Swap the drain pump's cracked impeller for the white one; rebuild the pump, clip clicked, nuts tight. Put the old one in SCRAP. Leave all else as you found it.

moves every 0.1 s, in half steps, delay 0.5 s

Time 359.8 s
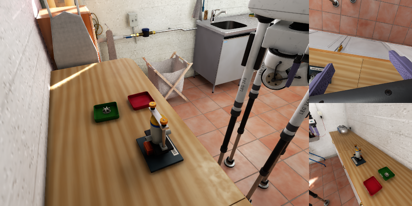C537 R607574357500600499572499431110e684560369

hold
B500498500
B500493500
B500485500
B500477500
B500470500
B500465500
B500461500
B500458500
B500457500
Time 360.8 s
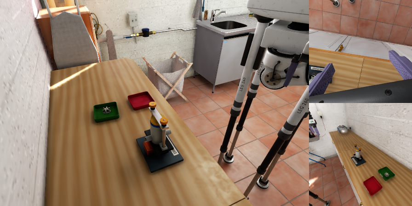C537 R605574358500600499572499431110e682560371

B500458500
B500461500
B500465500
B500470500
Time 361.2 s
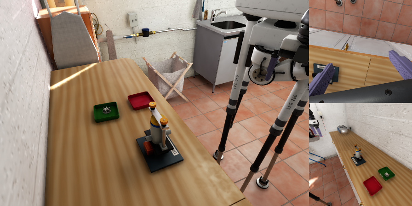C537 R595574368500600499572499431110e673560380

B500476500
B500482500
B500490500
hold
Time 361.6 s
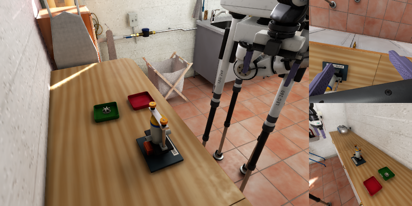C537 R583574380500600499572499431110e661560392

hold
hold
hold
hold
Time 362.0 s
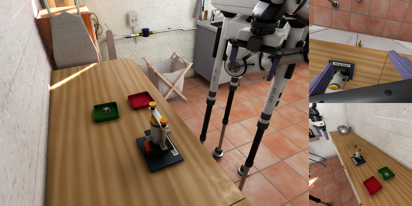C537 R575574387500600499572499431110e653560400

hold
hold
R482502501502498501500
R461504505502494501500e471496477
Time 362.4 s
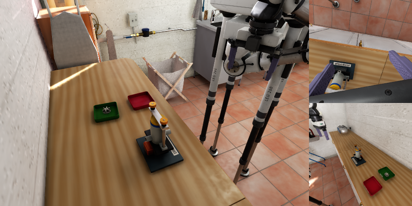C537 R575574387500600499572499431110e653560400

R431506507502490501500e446494459
R411508509500488500500e428488456
R399510511500486500500e416482457
R394512513500484500500e416472468
R394510513500484500500e416464479
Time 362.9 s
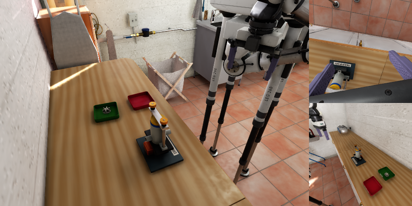C537 R574574387500600499572500431110e652559400

R395510511500484500500e413468484
R395510511499486502500e403492471
R393512510499486502500e399498472
R393512510499486502500e396506474
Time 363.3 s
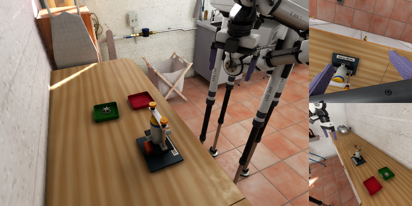C537 R558576389500600500578500437110e639557392

R398512510500484500500e398510480
R410516511500486500500e410508487
R424518509499488502500
R450520505499492502500
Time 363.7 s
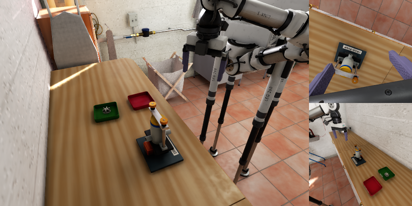C537 R536578392500600500584500446110e620551387

R471520503
R487514501500498500500
hold
hold
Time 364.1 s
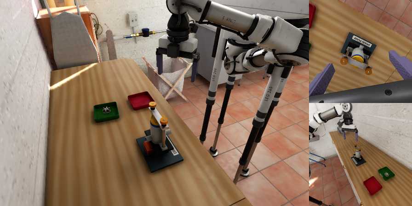C537 R516580394501600501589500455110e599553383

hold
hold
R490512498499490502460e490514493
R478526495499478502460e478528486
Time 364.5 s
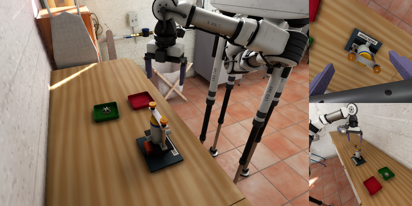C537 R508584395500600500591500458110e593553382

R468538493500468500460e472526488
R465542491500464500500
R466544492500464500500
R468544493500464500460
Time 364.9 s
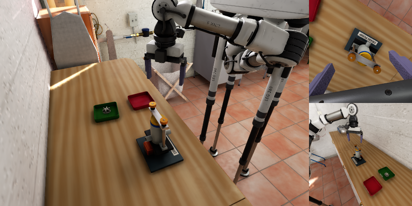C537 R508584395500600500591500458110e593553383

R476540494500470500460
R485534495500476500472
R494518498
R498506499
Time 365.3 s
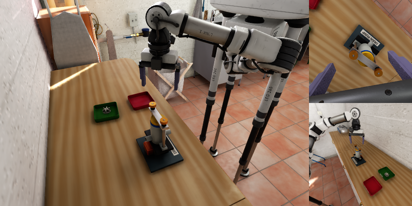C537 R503590393500600500597500477099e588557381

hold
hold
hold
hold
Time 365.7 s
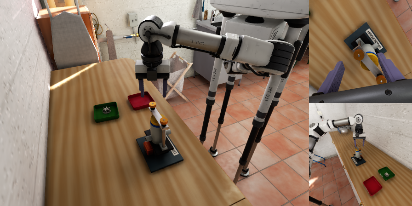C537 R498599392500600500600500498061e585559380

R499512497
R497526497
R497538497500498500500
R496540498
R500536500
R500530500
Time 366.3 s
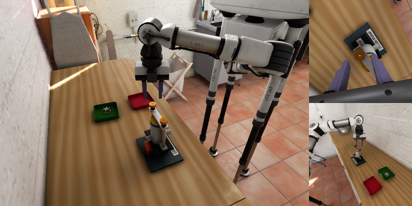C537 R497599392500600500600500500042e585559380

hold
R500506500
hold
R500500500500500500460
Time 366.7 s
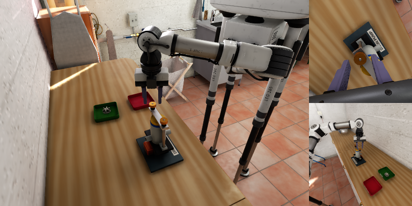C537 R497606391500600500600500501042e585562379

R500500500500500500460
R500500500500500500460
hold
R500500500500500500460
hold
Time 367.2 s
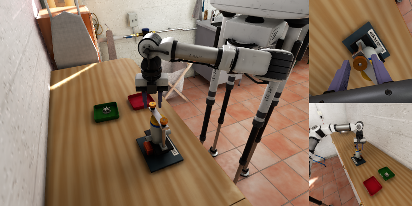C537 R497610391500600500600500501042e585564378

hold
hold
hold
hold
hold
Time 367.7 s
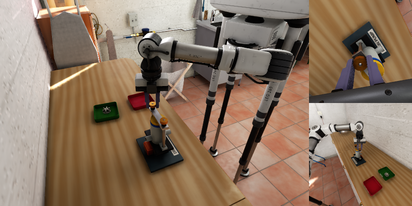C537 R497610391500600500600500501024e585564378

hold
R500506500500490500500
R500514500500478500500e501514494
R500514500500454500500e499520493
R500514500500432500500e502508496
R500514500501412498500e504496502
R500516500501406498500e499506497
R500516500501434498500e498516495
hold
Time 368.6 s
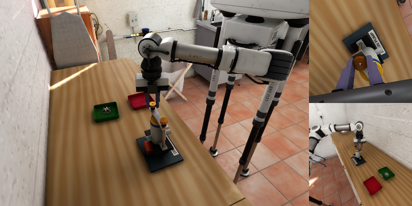C537 R497610391499600500599501510024e585564378

hold
hold
R498514499501466498500
R500514500501432498500e503490503
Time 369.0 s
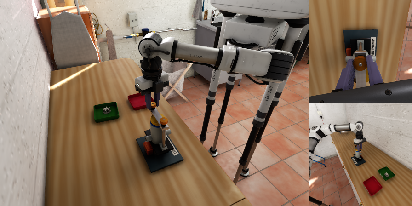C537 R497610391499600500578501563024e585564378

R500512500500402500500e501502498
R500512500501388498500e499506497
R498510499501380498500e495512496
R498510499501378498500
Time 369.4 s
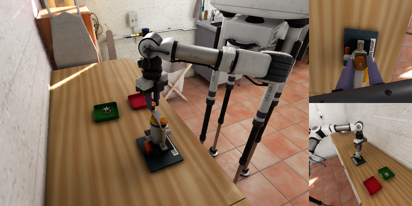C537 R497610391499600500574501568024e585565377

R498508499501378498500e497508497
R498508499500378500500e498502499
R498508499500380500500e499508497
R498506499500378500500e500500500
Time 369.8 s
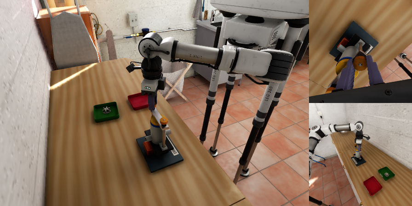C537 R497610391500600499514501599024e585564378

R498506499500378500500e497498501
R498504499500378500500e498502499
R498504499500380500500e498502499
R498502499502378501500e497508497
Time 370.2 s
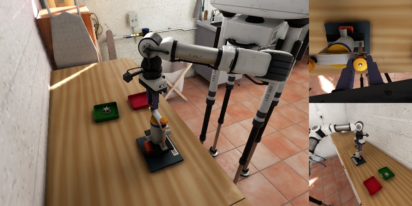C537 R497610392500600499436500577024e585564378

R499502497502378501500
R499500497502380501500
R499500497500392500500e503472512
R499500497500410500500e498502499
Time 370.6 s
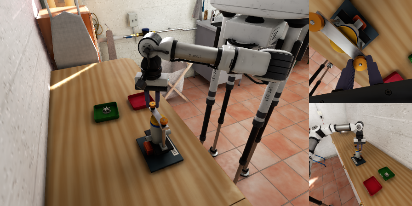C537 R497610392500600499400500504024e585564378

R499500497500446500500
hold
R499500497500496500500
hold
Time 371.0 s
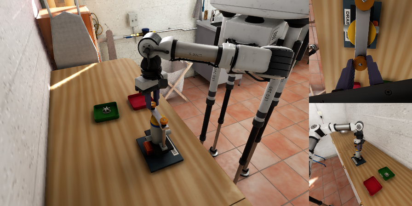C537 R497610392500600500429500429024e585562379

hold
R499500497500500500510
hold
hold
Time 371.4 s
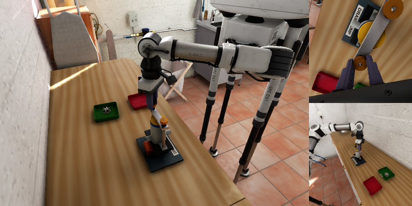C537 R497610392499600500455499410024e585562379

hold
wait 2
R501500503500514500500
R501500503500536500500e494518493
R500500500500566500500
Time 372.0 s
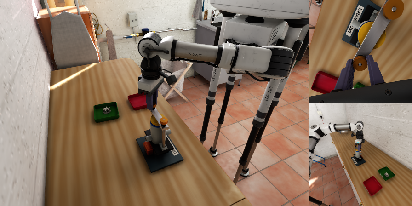C537 R496610391499600500456499410033e585562379

R500500500500596500500
R500498500500614500500
R499500502500620500500
R500500500500620500500
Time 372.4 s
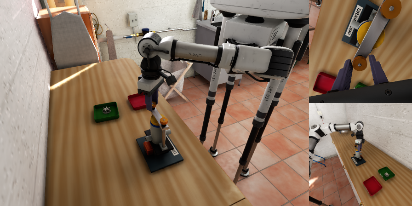C537 R497610392499600500451499413034e585562379

R500500500498620499500
R500500500498620499500e494510498
R499500502500620500500
R500500500500620500500e499508497
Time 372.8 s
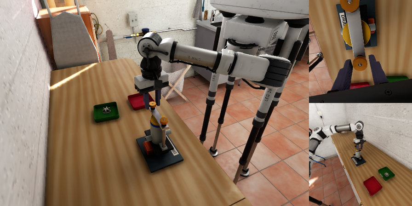C537 R497609391500600500407500462034e584568377

R500500500500620500500e502496501
R501498498500620500500
R502498501500620500500e502498501
R500500500500620500500e504494502
